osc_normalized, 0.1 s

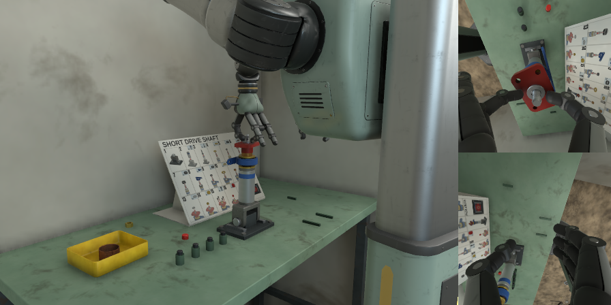R 457 -309 279, 0 0 -100, -85 -53 0, 63, tips 0 -41 144, 23 40 146, 0 40 146, -23 39 147. L 448 -9 279, 1 -1 -100, 100 3 0, 33, tips 0 26 129, 23 -100 132, 0 -25 131, -23 -100 132. Base. Camera -437 635 423, 83 -54 -16, -55 -84 0

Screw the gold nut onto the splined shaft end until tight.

[0.000, 0.000, 0.000, 0.000, 0.000, 0.000, -0.01, 0.000, 0.000, 0.000, 0.000, 0.000, 0.000, 0.000, 0.000, 0.000, 0.000, 0.000, 0.000, 0.004, -0.003, 0.036, 0.000, 0.000, 0.000, 0.39, 0.000, 0.000, 0.000, 0.000, 0.000, 0.000, 0.000, 0.000, 0.000, 0.000, 0.000, 0.000, 0.000, 0.000, 0.000]
